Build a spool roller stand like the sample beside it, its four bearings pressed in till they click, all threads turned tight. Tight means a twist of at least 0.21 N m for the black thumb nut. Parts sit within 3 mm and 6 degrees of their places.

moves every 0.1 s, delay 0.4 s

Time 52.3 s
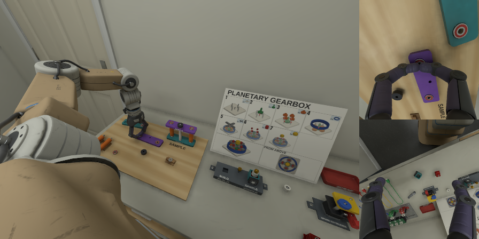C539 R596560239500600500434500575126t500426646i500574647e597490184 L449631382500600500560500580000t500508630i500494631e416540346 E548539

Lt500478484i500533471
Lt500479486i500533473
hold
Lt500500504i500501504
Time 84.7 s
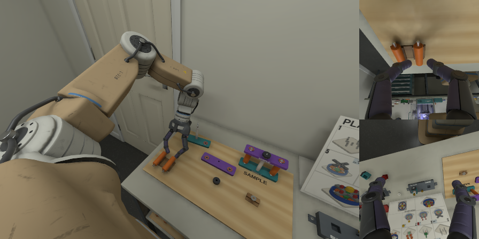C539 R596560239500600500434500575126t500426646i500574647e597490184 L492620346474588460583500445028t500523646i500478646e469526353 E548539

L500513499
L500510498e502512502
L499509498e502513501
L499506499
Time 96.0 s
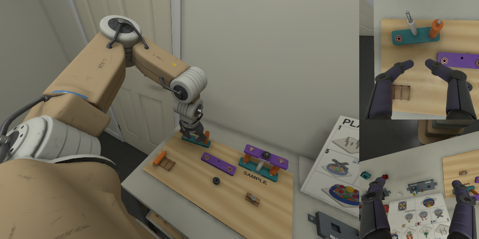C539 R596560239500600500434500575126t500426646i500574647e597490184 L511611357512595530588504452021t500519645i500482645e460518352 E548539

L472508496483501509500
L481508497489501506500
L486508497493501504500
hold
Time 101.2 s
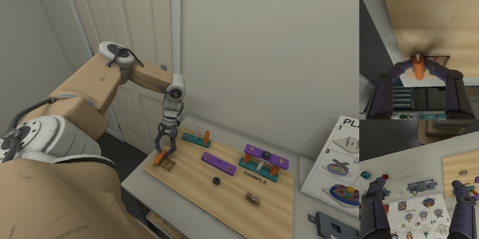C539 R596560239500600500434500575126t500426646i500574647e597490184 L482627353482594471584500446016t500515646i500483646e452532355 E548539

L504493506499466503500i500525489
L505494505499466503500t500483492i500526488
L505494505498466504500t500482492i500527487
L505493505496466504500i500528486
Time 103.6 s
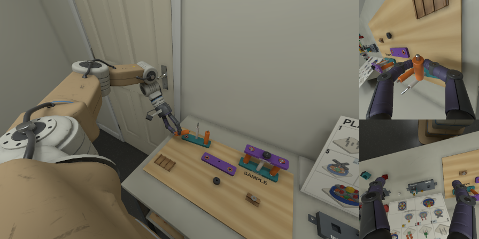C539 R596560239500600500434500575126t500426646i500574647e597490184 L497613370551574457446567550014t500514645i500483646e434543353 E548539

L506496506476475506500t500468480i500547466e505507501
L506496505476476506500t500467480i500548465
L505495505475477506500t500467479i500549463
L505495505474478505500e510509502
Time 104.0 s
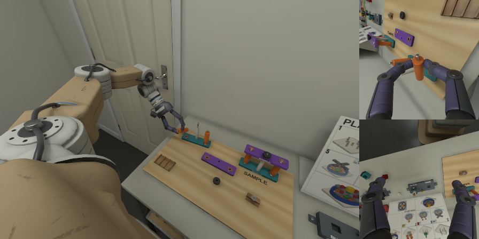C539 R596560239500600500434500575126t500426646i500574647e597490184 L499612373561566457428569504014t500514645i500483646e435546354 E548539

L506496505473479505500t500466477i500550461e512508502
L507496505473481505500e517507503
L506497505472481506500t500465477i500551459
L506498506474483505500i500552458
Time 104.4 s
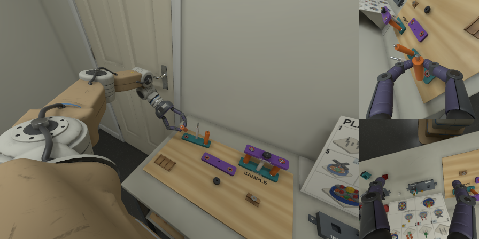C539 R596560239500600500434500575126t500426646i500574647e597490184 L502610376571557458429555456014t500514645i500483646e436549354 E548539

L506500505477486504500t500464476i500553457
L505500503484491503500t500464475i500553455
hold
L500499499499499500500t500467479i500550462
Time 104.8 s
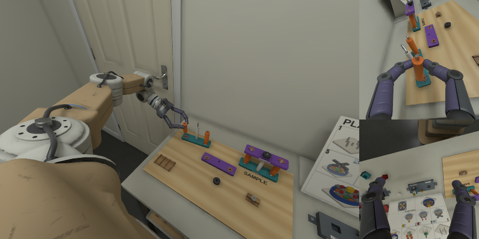C539 R596561239500600500434500575126t500426646i500574647e597490184 L505609379579546459445523420014t500514644i500483646e442553355 E548539

L500498498t500472484i500544470
L500498498t500477489i500538478
L500499497501500501500t500483492i500531484
L500501497502500502500t500483492
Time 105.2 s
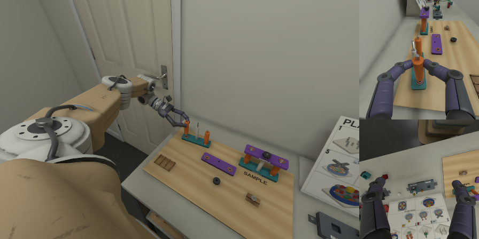C539 R596560239500600500434500575126t500426646i500574647e597490184 L507610381582540460456500410014t500514644i500483646e448555355 E548539

L501503497502500502500
L501504497
L500504498
L500504498
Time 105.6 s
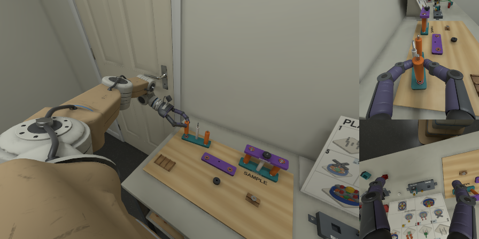C539 R596560239500600500434500575126t500426646i500574647e597490184 L507610381582540460456500410015t500515645i500483646e448555355 E548539

L500503498
L500503497
L500504497
L500503498
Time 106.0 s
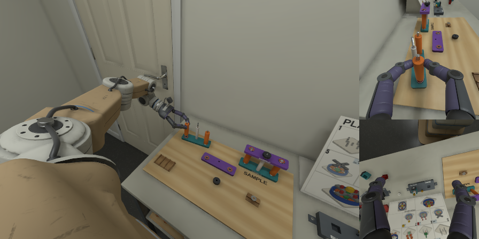C539 R596560239500600500434500575126t500426646i500574647e597490184 L507613381582542461456501410015t500515645i500483646e449556355 E548539

L500501498
hold
hold
hold
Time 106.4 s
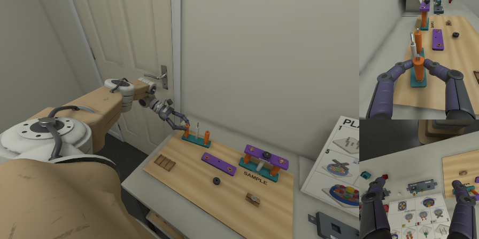C539 R596560239500600500434500575126t500426646i500574647e597490184 L507615381582542461456501410015t500515645i500483646e449557354 E548539

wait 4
Lt500490497i500516494
Lt500499500i500501500
Lt500502500i500498500
L500498497t500503499i500496500
Lt500506499i500495499
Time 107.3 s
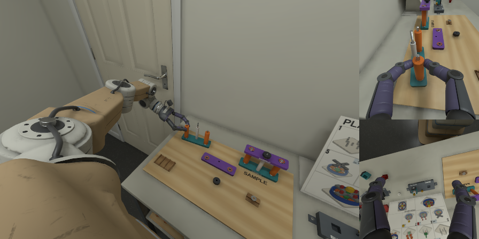C539 R596560239500600500434500575126t500426646i500574647e597490184 L507616381582542461456501410015t500515645i500483646e450558354 E548539

Lt500507500i500495500
Lt500505501
hold
hold
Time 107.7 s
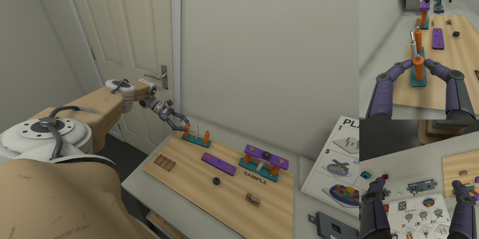C539 R596560239500600500434500575126t500426646i500574647e597490184 L507616381582542461456501410021t500518646i500481647e449558354 E548539

hold
L497495499t500495500i500505500
L492490501
L493487501502499505500t500501500i500499500
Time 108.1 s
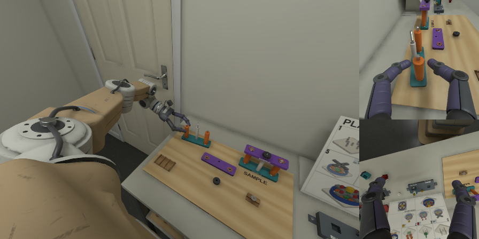C539 R596560239500600500434500575126t500426646i500574647e597490184 L507616381582542461456501410032t500524646i500476646e449558354 E548539

L500487498506499513500i500497500e485485502
L505490494510501521500t500495500i500505500e475486499
L505497493513502527500t500495500i500505500e476485498
L505503495513500527500t500502500i500498500e490485500
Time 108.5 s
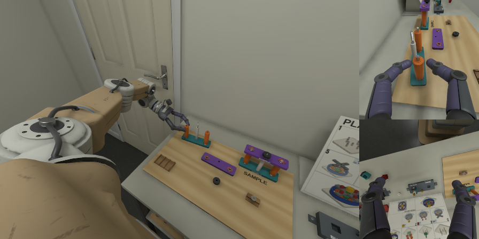C539 R596560239500600500434500575126t500426646i500574647e597490184 L506614382582542461456501410025t500521646i500479647e448557354 E548539

L505506496512499523500e503486503
L504506497508500515500e509490503
L502502498504500507500
L500500499501500502500
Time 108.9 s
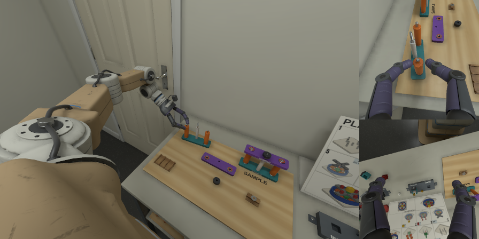C539 R596560239500600500434500575126t500426646i500574647e597490184 L506612381566567467456500410021t500519646i500481647e439551354 E548539

L499498499
hold
hold
Lt500503501i500497501
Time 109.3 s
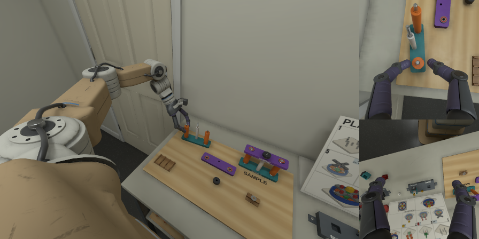C539 R596560239500600500434500575126t500426646i500574647e597490184 L507615381549584477456501410031t500524646i500476647e440546355 E548539

Lt500515504i500486504
Lt500530504i500468504
Lt500541499i500458499
Lt500531497i500464496
Lt500521495
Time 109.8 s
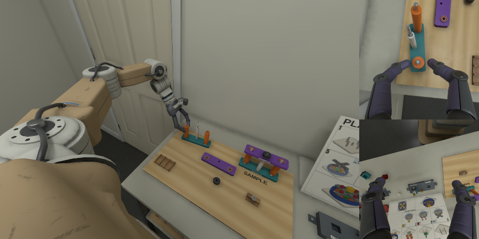C539 R596560239500600500434500575126t500426646i500574647e597490184 L507615381549584477456501410033t500525646i500476647e440546355 E548539

hold
Lt500504499
hold
hold
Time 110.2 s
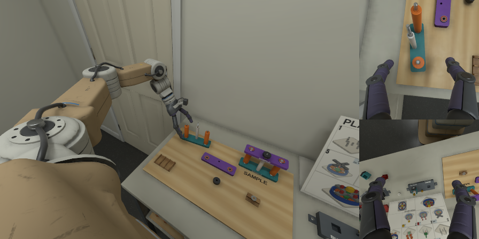C539 R596560239500600500434500575126t500426646i500574647e597490184 L507615381549584477456501410114t500566648i500435649e440546355 E548539

L503496494501500501500t500488500i500512500
L508494490502501502500
L515495486503501504500t500489499i500510499
L522498484504502507500t500493499i500509499
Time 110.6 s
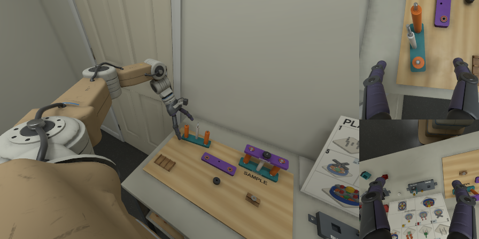C539 R596560239500600500434500575126t500426646i500574647e597490184 L507615381549584477456501410126t500575646i500426647e440546355 E548539

L532501481505503509500t500494500i500510500e532493504
L540503477506503511500t500494500i500511500e543488503
L542504472508503513500t500494500i500511500e551486501
L540505467508504514500t500493500i500511497e557487496
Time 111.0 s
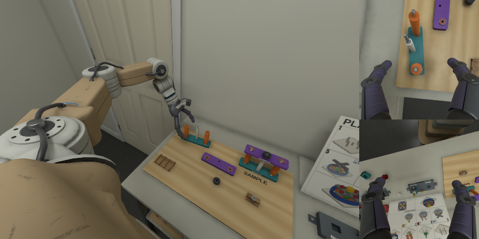C539 R596560239500600500434500575126t500426646i500574647e597490184 L511614378546586479455502411108t500563646i500438647e441546355 E548539

L533506460508504514500t500493500i500511492e555487491
L524507456508504513500t500492500i500513486e549488488
L518507456507504512500t500492497i500505493e547488486
L513508461505503511500t500492493i500504493e544492483
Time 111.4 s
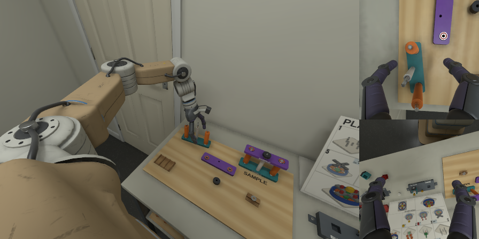C539 R596560239500600500434500575126t500426646i500574647e597490184 L525616369531594485451502413087t500554646i500451647e456542356 E548539

L512506470504502508500t500492491e537493484
L509506478503502506500t500495493e531495483
L507506484502501504500t500497495
L505506490501501502500t500498496
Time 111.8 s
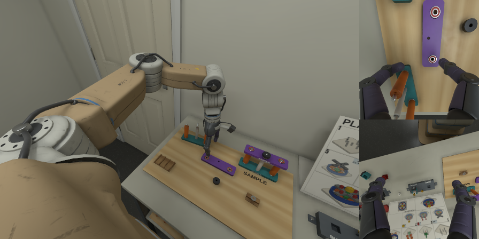C539 R596561239500600500434500575126t500426646i500574647e597490184 L536620353511599495446501416062t500545645i500466635e477537352 E548539

Lt500497496
L500500498500500501500t500498501i500503499
L499499499t500495502i500509497
L499499499500500500500t500500499i500499500
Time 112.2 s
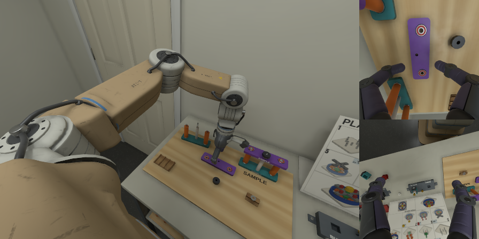C539 R596561239500600500434500575126t500426646i500574647e596490185 L540624343501600500444500417052t500536636i500467632e490534346 E548539

Lt500500497
hold
L498499500
L498499501
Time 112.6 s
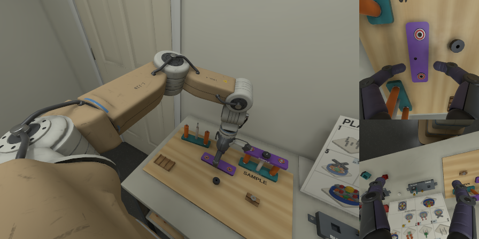C539 R596561239500600500434500575126t500426646i500574647e596490184 L541625342499600500443499418046t500533635i500470631e492535345 E548539

hold
hold
hold
L499506499
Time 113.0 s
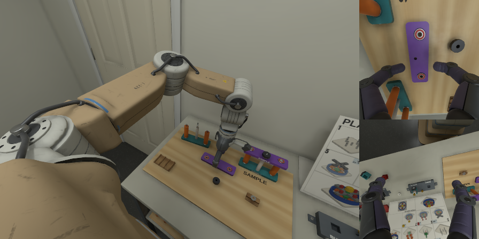C539 R596561239500600500434500575126t500426646i500574647e596490184 L541625342500600500443500418049t500533632i500467632e492535345 E548539

L499513499
L499516499
L499514500
L499511500
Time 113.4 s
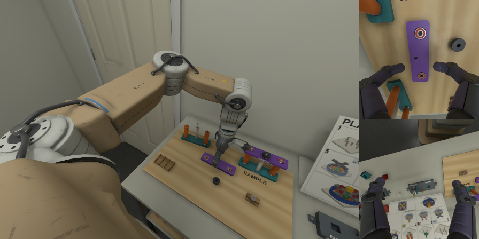C539 R596561239500600500434500575126t500426646i500574647e596490184 L541625342500600500443500418049t500533632i500467632e491535345 E548539

L499509499
L499507499
L499505499
L499502499500500499500
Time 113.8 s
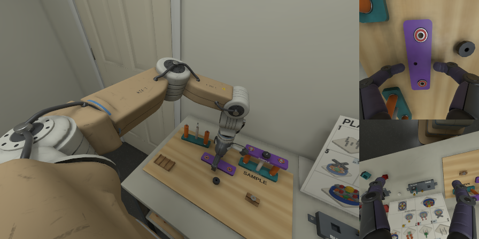C539 R596561239500600500434500575126t500426646i500574647e596490184 L541632342499600500443499418049t500533632i500467632e492539345 E548539

hold
hold
Lt500496498i500505499
hold
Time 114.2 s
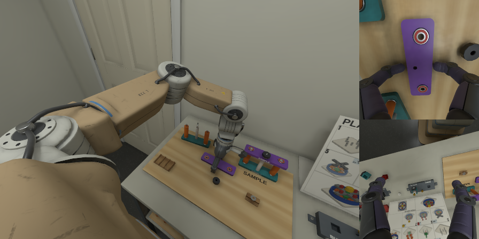C539 R596561239500600500434500575126t500426646i500574647e596490184 L541635342500600500443500418049t500533632i500467632e493542344 E548539

Li500505499
Lt500503501i500505500
Lt500499501i500501500
Lt500492498i500507497
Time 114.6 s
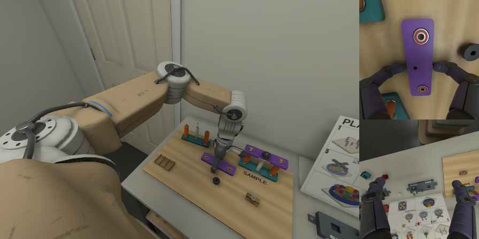C539 R596561239500600500434500575126t500426646i500574647e596490185 L541635342500600500443500418046t500531631i500469631e492542345 E548539

Lt500487495i500513494
Lt500486494i500519491
hold
hold
L499490500
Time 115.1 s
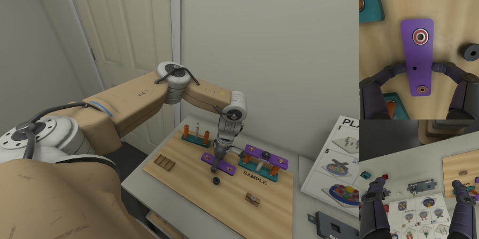C539 R596561239500600500434500575126t500426646i500574647e596490184 L541635342500600500443500418039t500528630i500472630e492542345 E548539

L497482501
L490473505500498500500
L481467511500497500500e481479509
L471461518500495500500e473469510
